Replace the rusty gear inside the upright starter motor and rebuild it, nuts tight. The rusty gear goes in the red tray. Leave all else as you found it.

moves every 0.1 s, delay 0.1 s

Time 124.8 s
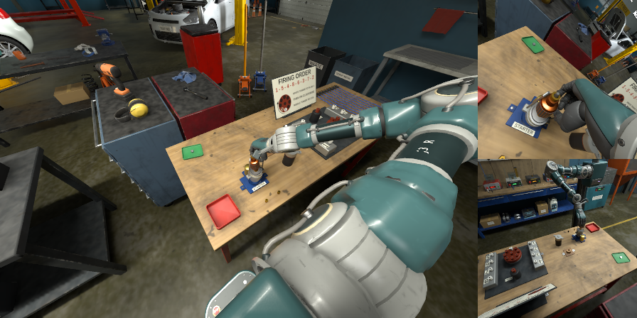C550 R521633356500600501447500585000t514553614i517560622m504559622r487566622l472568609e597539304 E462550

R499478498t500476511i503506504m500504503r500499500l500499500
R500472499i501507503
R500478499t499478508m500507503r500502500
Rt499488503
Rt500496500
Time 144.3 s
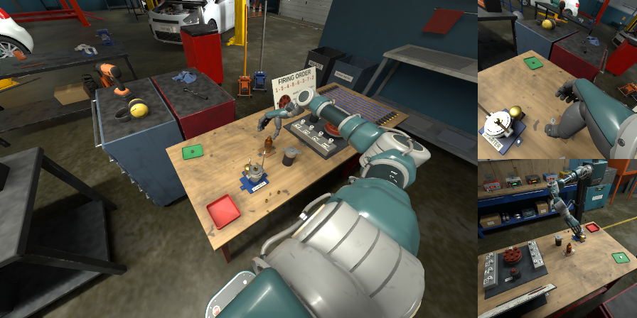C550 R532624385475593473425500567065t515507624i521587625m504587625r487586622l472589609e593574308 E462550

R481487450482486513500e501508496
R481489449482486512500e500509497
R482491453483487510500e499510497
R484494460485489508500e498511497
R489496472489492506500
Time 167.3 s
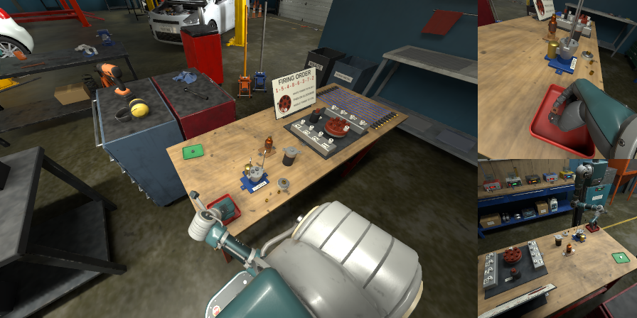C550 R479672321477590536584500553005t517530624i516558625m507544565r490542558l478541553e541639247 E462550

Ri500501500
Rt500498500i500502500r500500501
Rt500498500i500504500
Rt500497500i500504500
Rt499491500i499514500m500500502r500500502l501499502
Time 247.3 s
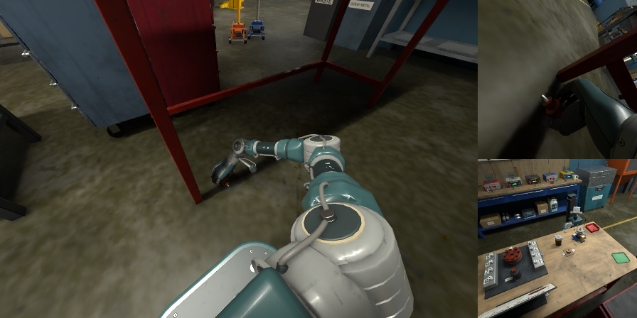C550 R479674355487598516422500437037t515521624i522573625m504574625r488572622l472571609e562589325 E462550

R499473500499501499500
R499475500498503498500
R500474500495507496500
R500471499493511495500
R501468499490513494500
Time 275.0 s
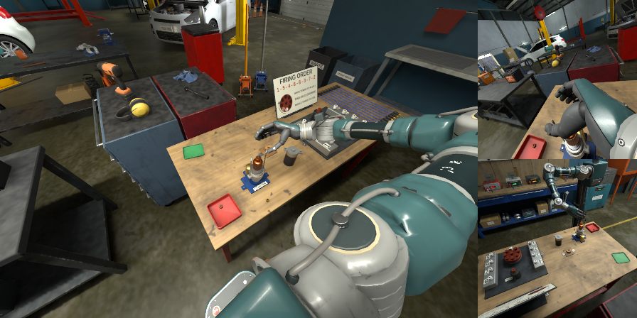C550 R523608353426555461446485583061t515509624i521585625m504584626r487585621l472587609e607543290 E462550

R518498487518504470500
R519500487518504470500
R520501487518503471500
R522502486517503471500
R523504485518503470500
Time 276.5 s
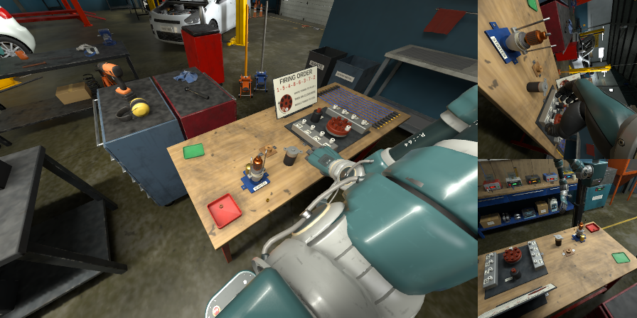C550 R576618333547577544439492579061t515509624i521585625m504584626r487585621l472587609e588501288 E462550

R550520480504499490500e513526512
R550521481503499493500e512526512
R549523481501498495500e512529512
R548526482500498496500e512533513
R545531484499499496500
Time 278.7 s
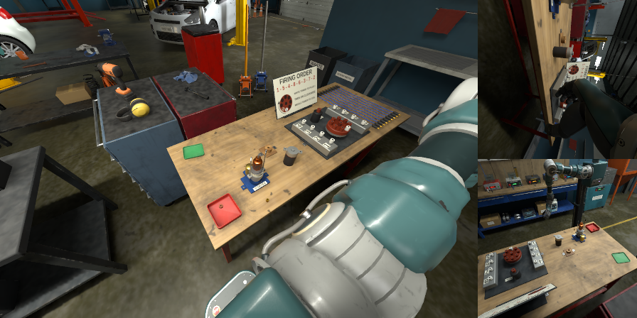C550 R619648318557564551434499575062t515506625i520589626m504577623r487581621l473586609e600536300 E462550

Rt500484498i495514497m502473459r502464451l506454462
Ri497507498r501482459l503472453
Rr501497482l501491467
Rm500499494l500503486
Rm500500495r501500498l500501496
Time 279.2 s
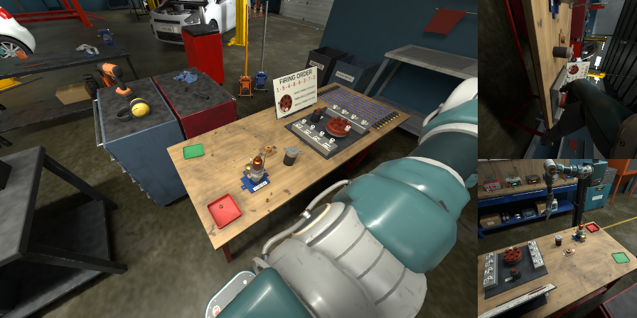C550 R619648318557564551434499575072t515488623i515605624m506543579r490540570l478538563e600536300 E462550

Rl500501497
Rr500500496
hold
R499500500
R499502500e500504500
R499506500e500507500
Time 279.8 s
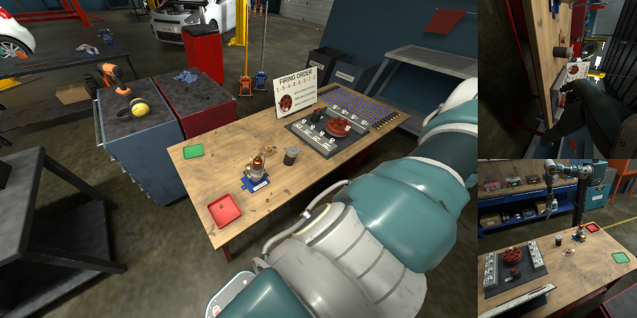C550 R619648318557564551434500575072t515487623i515606624m506544574r490540566l478539560e600536300 E462550

R499510499e500511500
R499513499e500514501
R499516499e500518501
R499519500e500521501
R499523500e500524501
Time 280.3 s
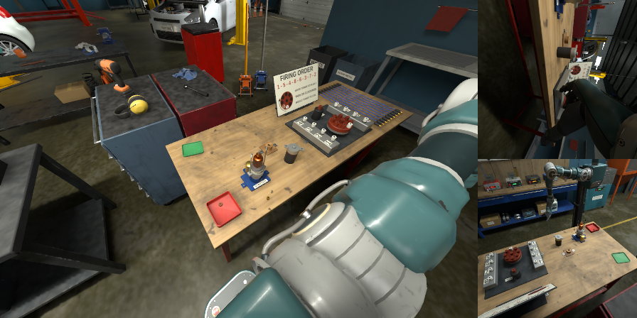C550 R619648318557565551434499575072t515487623i515606624m506544574r490540566l478539560e600537300 E462550

R499526500e500527501
R499528499e500529501
R499525499e500527501
R499524500e500525501
R499522500e500523500
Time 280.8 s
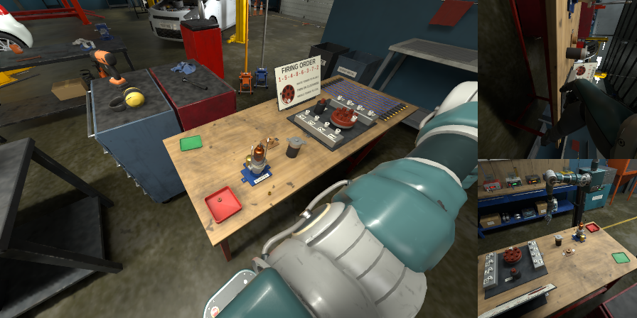C550 R619649318557564551434499575072t515487623i515606624m506544574r490540566l478539560e600537301 E462550

R499524500e500525500
R499523499e500525500
R499523499e500525501
R499521499e500522501
R499520500e500522501
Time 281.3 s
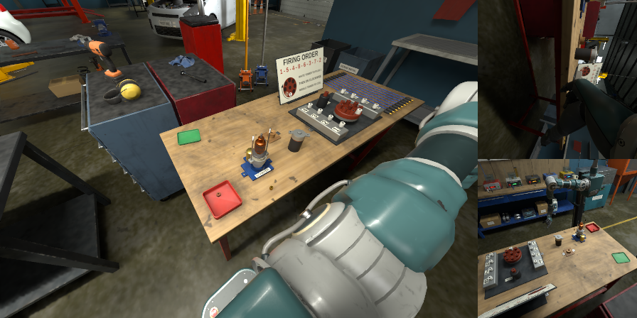C550 R619649318557564551434499575072t515487623i515606624m506544574r490540566l478539560e600537301 E462550

R499518500e500520500
R499519500e500520500
R499520500e500521500
R499521500e500522500
R499522499e500524500
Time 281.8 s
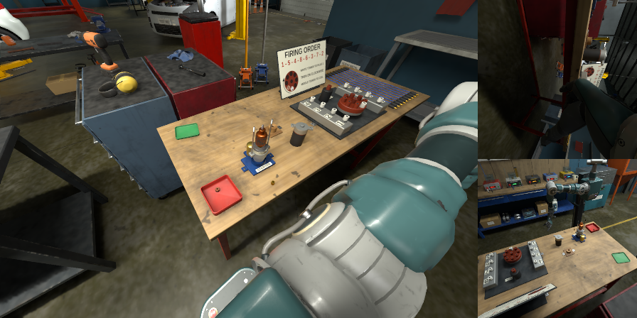C550 R619649318557565551434499575072t515487623i515606624m506544574r490540566l478539560e600537301 E462550

R499524499e500525501
R499523499e500525501
R499522500e500523501
R499519500e500520500
R499519500e500521500
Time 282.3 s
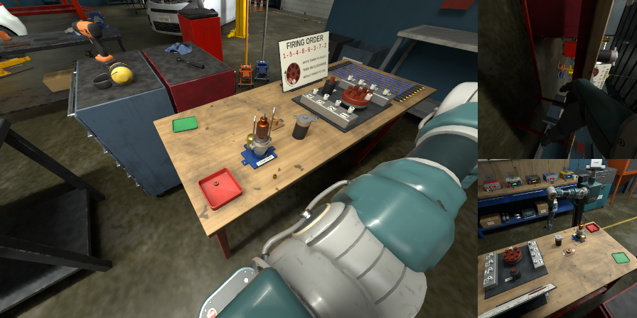C550 R619650318557565551434500575072t515487623i515606624m506544574r490540566l478539560e600537301 E462550

R499520500e500521500
R499523500e500524501
R499522500e500524500
R499522499e500524500
R499523499e500524500
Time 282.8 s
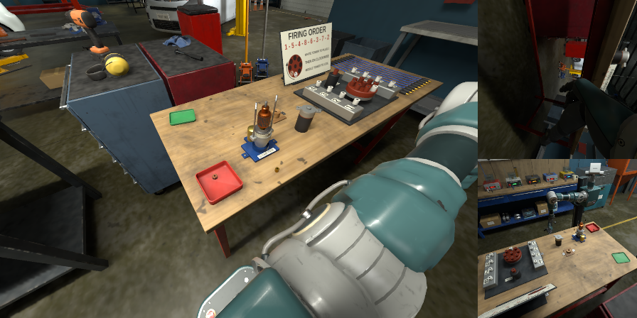C550 R619649318557564551434499575072t515487623i515606624m506544574r490540566l478539560e600537301 E462550

R499524499e500525500
R499525500e500526501
R499524500e500525501
R499522500e500524501
R500519500e500521500
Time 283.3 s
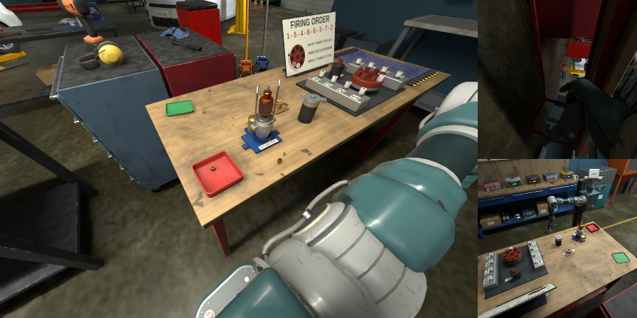C550 R619649318557564551434500575072t515487623i515606624m506544574r490540566l478539560e600537301 E462550

R500520500e500522500
R499522499e500523500
R499523499e500524500
R499523500e500525500
R499524500e500525501
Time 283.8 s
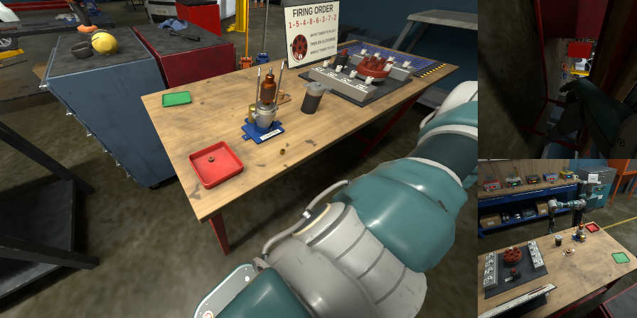C550 R619649318557564551434500575072t515487623i515606624m506544574r490540566l478539560e600536301 E462550

R499523500e500525501
R500520500e500522500
R500517500e500518499
R499514499e499515499
R499510499e500511499
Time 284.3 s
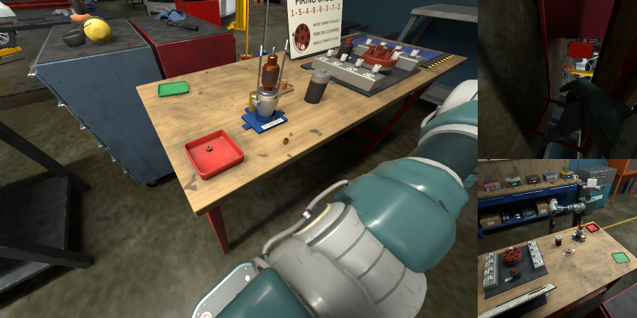C550 R619648318557565551434500575072t515487623i515606624m506544574r490540566l478539560e600536301 E462550

R499506500e500508500
hold
hold
hold
hold
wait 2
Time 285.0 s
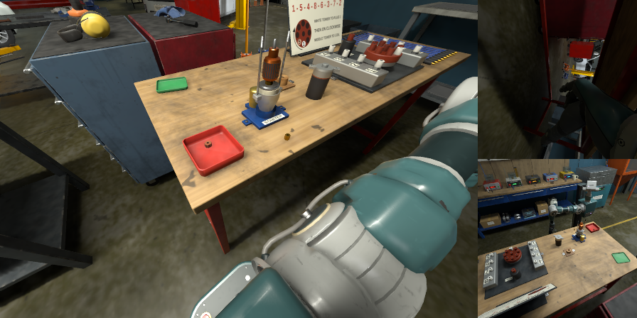C550 R619647318557564551434499575072t515487623i515606624m506544574r490540566l478539560e600536300 E462550

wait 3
R499502500
R499506500e500507501
R499509500e500511500
R500512499e500514500
R500515499e500516500
R499519500e500521500
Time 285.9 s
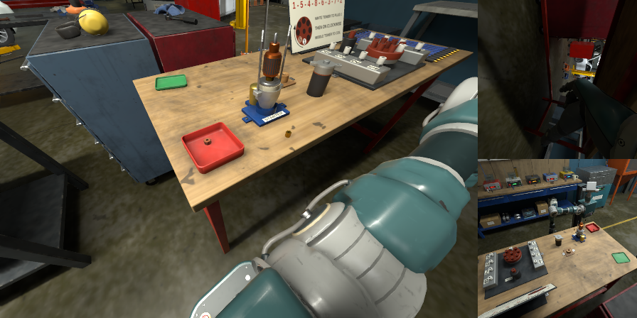C550 R619647318557564551434500575072t515487623i515606624m506544574r490540566l478539560e600536300 E462550

R499522500e500524500
R500524500e500526501
R500528499e500530502
R499530500e501531502
R499526500e500528501
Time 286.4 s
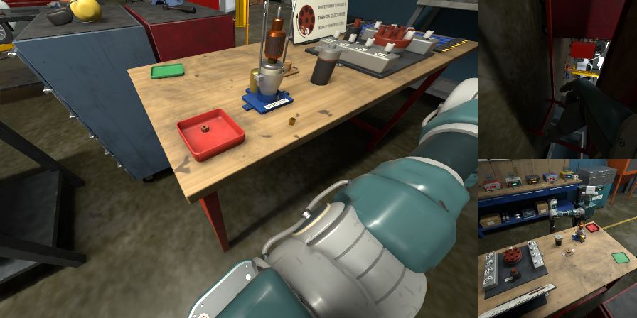C550 R619648318557565551434499575072t515487623i515606624m506544574r490540566l478539560e600537301 E462550

R500523500e500525501
R500521499e500522500
R499521500e500523500
R499522500e500523500
R499523500e500525501
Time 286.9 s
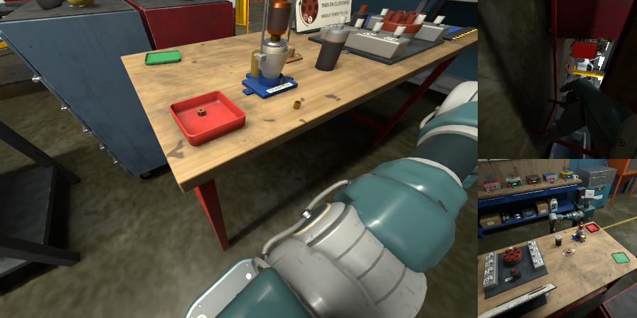C550 R619649318557564551434499575072t515487623i515606624m506544574r490540566l478539560e600538301 E462550

R500522500e500523500
R500522500e500524501
R500522499e500523500
R499523499e500525501
R499522500e500524500
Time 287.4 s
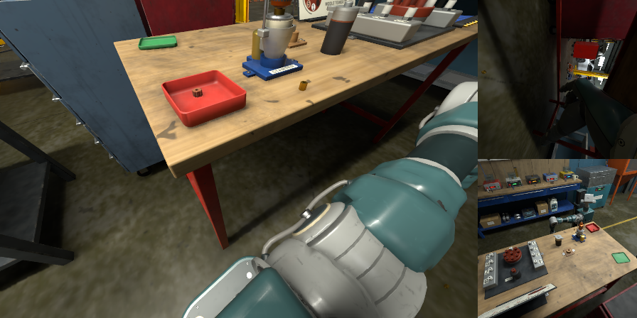C550 R619649318557564551434500575072t515487623i515606624m506544574r490540566l478539560e600538301 E462550

R499522500e500523500
R500523500e500524500
R500524500e500526501
R500523500e500525501
R499522500e500523500
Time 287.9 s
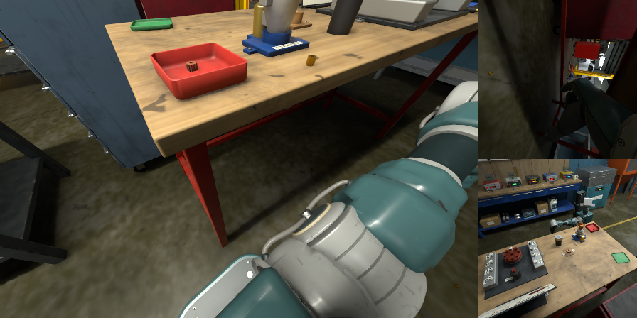C550 R619649319557565551434500575072t515487623i515606624m506544574r490540566l478539560e600538301 E462550

R499523499e500524500
R499524499e500526501
R500521500e500523501
R500519500e500521500
R500521500e500522500
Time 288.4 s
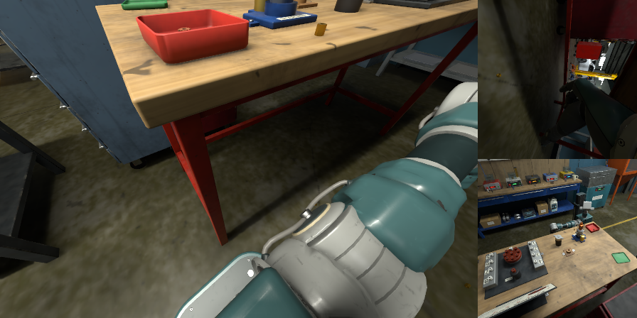C550 R619649318557565551434499575072t515487623i515606624m506544574r490540566l478539560e600538301 E462550

R499523500e500525500
R499523500e500525501
R500521500e500523501
R500520500e500521500
R500521500e500522500
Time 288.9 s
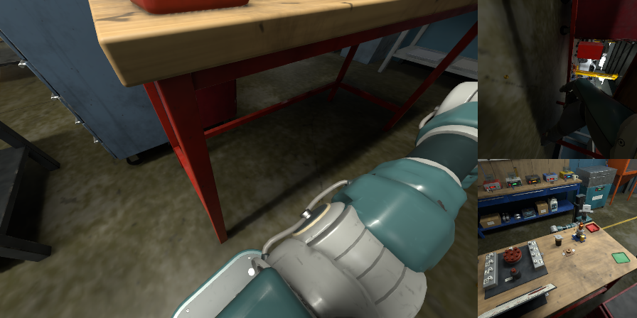C550 R619649319557564551434499575072t515487623i515606624m506544574r490540566l478539560e600538301 E462550

R499523500e500524500
R499523500e500525501
R500521500e500523500
R500522499e500524501
R500522499e500523500
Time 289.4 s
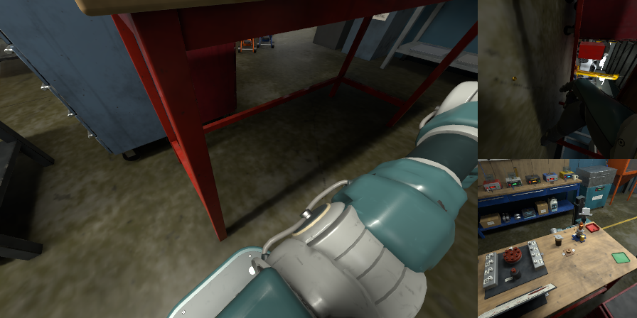C550 R619649319557564551434500575072t515487623i515606624m506544574r490540566l478539560e600538301 E462550

R500522500e500524500
R500521500e500522500
R499520500e500521500
R499517500e500518499
R500513500e499515499
